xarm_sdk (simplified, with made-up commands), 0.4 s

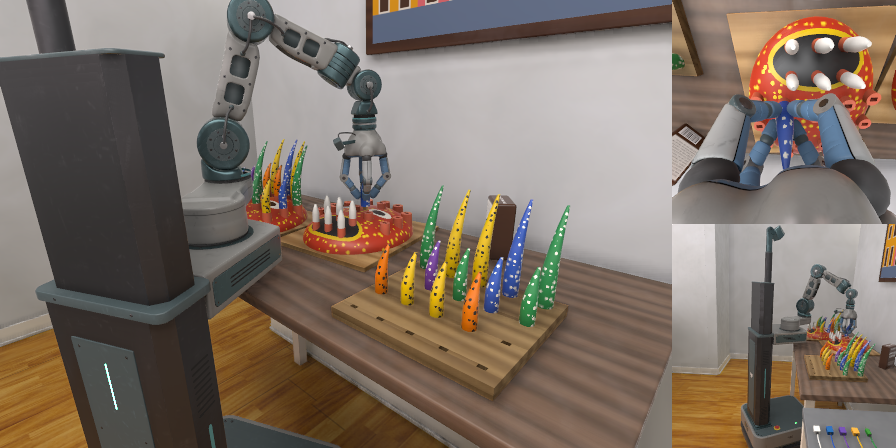R 405 -215 948, -1 -1 -100, 92 39 -1, 18, tips 0 -17 157, 19 0 157, 0 19 157, -18 0 156. Base. Camera -567 -506 1203, 88 34 -32, 35 -94 -3
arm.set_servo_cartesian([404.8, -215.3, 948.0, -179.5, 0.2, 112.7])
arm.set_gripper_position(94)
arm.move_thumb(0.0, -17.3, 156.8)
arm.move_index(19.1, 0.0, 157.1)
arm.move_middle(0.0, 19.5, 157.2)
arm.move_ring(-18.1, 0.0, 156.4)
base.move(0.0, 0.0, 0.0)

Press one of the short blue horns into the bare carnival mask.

arm.set_servo_cartesian([472.9, -139.8, 962.8, -180.0, -0.1, 114.1])
arm.set_gripper_position(15)
arm.move_thumb(0.0, 3.7, 144.8)
arm.move_index(-13.9, 0.0, 135.1)
arm.move_middle(1.0, -13.5, 136.2)
arm.move_ring(11.9, 0.0, 136.4)
